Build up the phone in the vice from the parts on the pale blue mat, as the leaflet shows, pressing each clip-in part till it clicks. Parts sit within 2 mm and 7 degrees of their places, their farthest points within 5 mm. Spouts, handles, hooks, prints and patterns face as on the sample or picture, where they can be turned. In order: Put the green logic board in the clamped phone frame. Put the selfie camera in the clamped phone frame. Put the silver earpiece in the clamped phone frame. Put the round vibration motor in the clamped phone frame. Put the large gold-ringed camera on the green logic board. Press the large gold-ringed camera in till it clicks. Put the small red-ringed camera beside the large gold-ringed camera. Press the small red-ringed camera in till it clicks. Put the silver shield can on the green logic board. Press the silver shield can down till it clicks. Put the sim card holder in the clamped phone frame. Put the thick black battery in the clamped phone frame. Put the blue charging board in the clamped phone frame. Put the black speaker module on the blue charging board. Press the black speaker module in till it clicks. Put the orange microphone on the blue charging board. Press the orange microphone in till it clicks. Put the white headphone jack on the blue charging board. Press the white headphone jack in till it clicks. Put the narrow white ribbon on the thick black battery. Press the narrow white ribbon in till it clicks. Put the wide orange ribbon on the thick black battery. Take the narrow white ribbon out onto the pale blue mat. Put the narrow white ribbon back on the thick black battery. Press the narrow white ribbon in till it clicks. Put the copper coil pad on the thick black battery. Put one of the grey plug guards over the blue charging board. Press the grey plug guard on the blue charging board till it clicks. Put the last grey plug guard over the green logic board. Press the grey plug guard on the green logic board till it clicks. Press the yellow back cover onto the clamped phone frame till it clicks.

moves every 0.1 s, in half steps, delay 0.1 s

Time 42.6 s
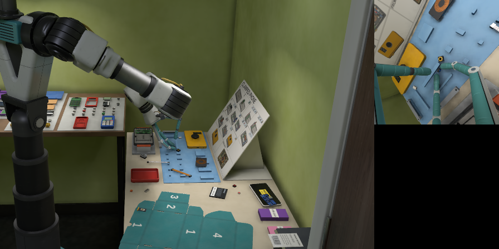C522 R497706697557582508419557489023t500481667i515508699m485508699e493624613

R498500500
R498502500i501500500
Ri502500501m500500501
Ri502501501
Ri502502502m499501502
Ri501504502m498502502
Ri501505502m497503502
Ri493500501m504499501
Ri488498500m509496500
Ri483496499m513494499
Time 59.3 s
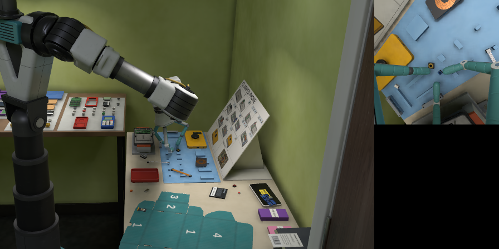C522 R497709690527595512413530462033t500477668i520512667m480511668e498619597

R492484499497490504500
R492488499497480508500
R496492499494472511500
R498496500492464513500
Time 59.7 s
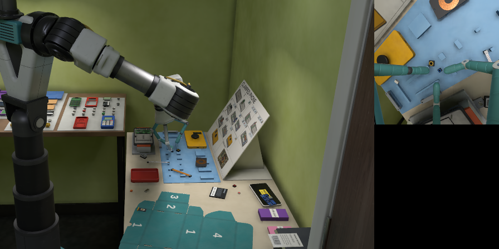C522 R496707690522597513416525452034t500477668i520512668m480512668e499617596

R500498500492460513500
R498500500490458511500
R498500500490460511500
R498500502491460509500
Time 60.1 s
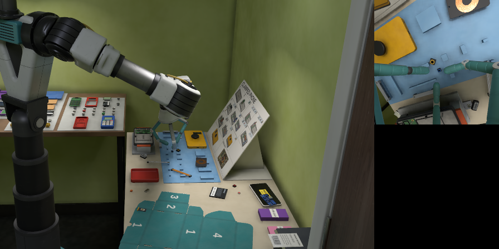C522 R495708690512599511429516431034t500477668i520512668m480512668e500615596

R498500502491460509500
R498500502491458507500
R498500500491458507500
R500500500493460505500
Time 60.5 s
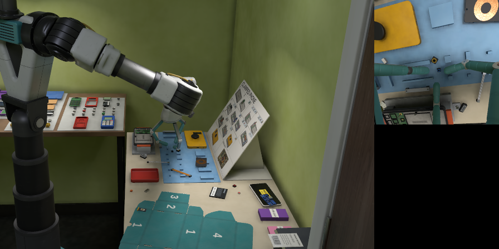C522 R495708690504600507448508415034t500477668i520512668m480512668e500615599

R498500500493460503500
R496500501493460503500
R496500501494458501500
R498500502494460501500
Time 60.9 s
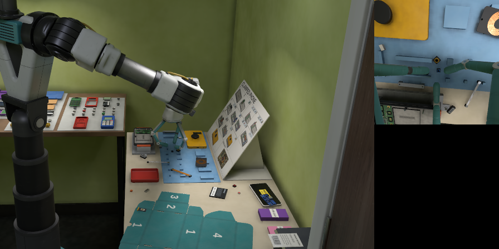C522 R495709690501600504472504404034t500477668i520512668m480512668e500614601

R498500502494460501500
R498500500496460499500
R498500500498458500500
R498500500498460500500
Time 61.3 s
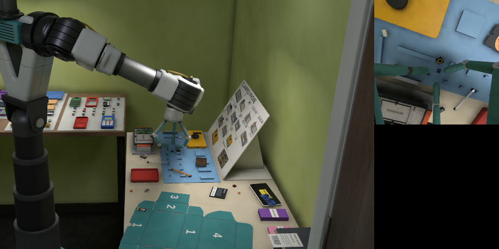C522 R495709690500600501497501400034t500477668i520512668m480512668e500614603

R498502500498464500500
R496506499498474500500
R496510499500486500500
R496510499
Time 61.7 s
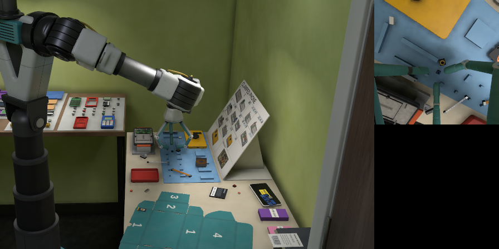C522 R495711690500600500515500401034t500477668i520512668m480512668e500614604

hold
hold
R498498500
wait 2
R498500500t500505500i496498500m505498500
R498504500
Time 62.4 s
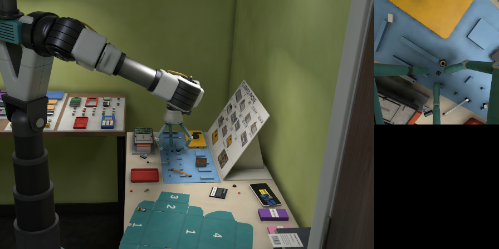C522 R495712690500600500515500401034t500477668i520512667m480511668e500614604

R498510500t500505500i496498500m505497500
R498514500500502498500t500504500i496497500m503498500
R498512500t500507496i493496496m507496496
R498508500t500502500i499499500m501499500
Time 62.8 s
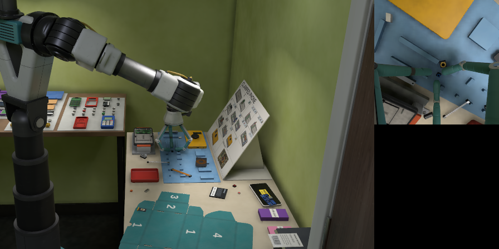C522 R495714690500600500514500401020t500484668i514508667m486508667e499615605

R498504500500502500500i500500501
hold
hold
hold
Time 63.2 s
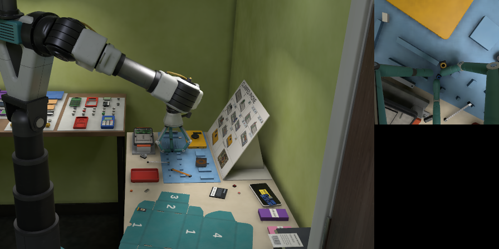C522 R495715690500600500513500401017t500486667i513507667m487507667e499616605

Rt500502500i498499500m502499500
Rt500504500i496498500m504498500
Rt500505500i496498500m504498500
R496498497t500501500i499500500m501500500
Rt500501499i497498498m503498498
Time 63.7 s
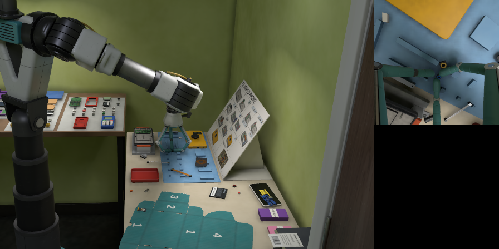C522 R495715690500600500513500401009t500490667i510506668m490506668e499616605

Rt500501499
Rt500502499i496498498m504498498
hold
hold
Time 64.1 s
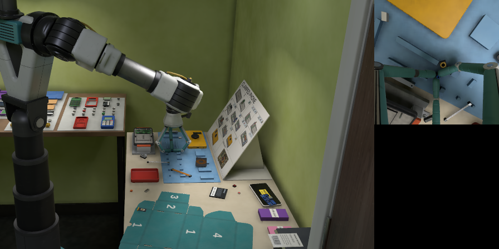C522 R495715690500600500513500401007t500491666i510504667m490504667e499616605

R498488500
R498480502
R493464505
R486454514
R471450534
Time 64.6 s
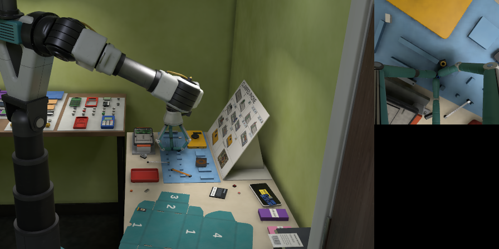C522 R494711690500600500513500401007t500491666i510504667m490504667e500614605

R453454556500502500500
R438462576
R432466587500504500500
R428468590
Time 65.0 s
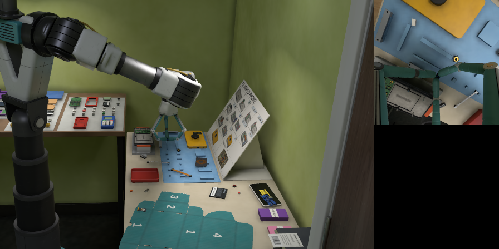C522 R486704701500600501512501401007t500491666i510504667m490504667e498614616

R428470590500504500500
R429476584
R436484579
R448502563500502498500
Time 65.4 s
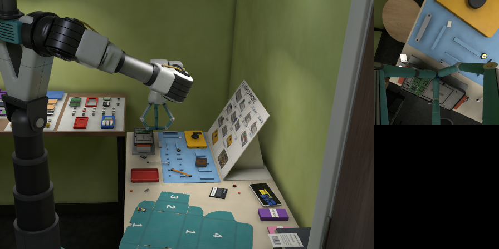C522 R474699717500600500510500401007t500491666i510504667m490504667e492615632

R463516547
R478524525
R488524510
hold
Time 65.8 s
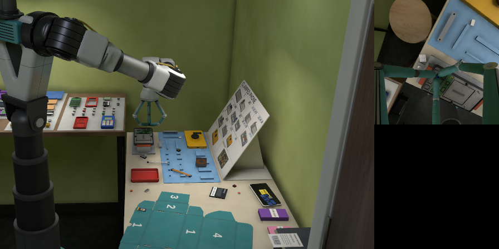C522 R468702725500600500509500400007t500491666i510504667m490504667e488617639

hold
hold
hold
hold
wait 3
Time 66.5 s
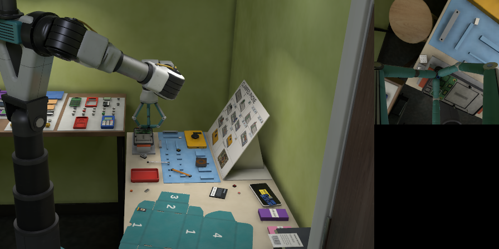C522 R468704725500600500509500400007t500491666i510504667m490504667e488617639

hold
R498500500
hold
R496502499500500502500
hold
R496500499
hold
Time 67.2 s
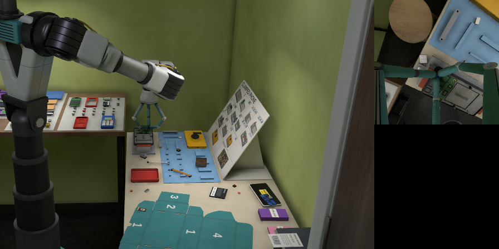C522 R468704725499600500509500400007t500491666i510504667m490504667e487618639

R498500500
R498500500
R498502500
R496502499
hold
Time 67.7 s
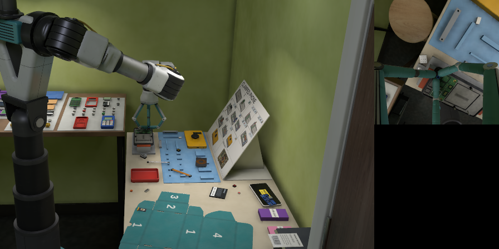C522 R468705725499600500509500400007t500491666i510504667m490504667e487618639

hold
hold
R498498500i497500499
R498498502t500497501i499501500m501501500
Rt500494501i502503500m498503500
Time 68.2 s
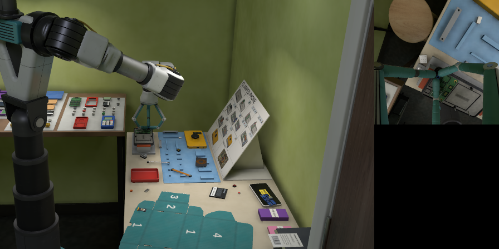C522 R468705725499600500509500400007t500491666i510504667m490504667e487618639

R498496502t500494502i503503501m497503501
R498490500i504503501m497503500
R498482498m498501500
R498476498
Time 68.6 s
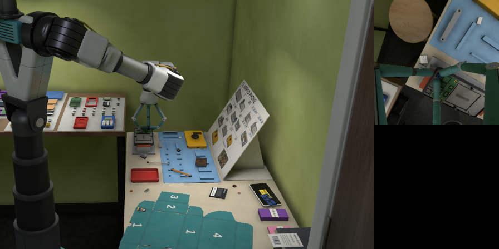C522 R468705725499600500509500400017t500485668i513508668m487508667e487618639

R498476500i500499500
Ri499499500
hold
R496496499
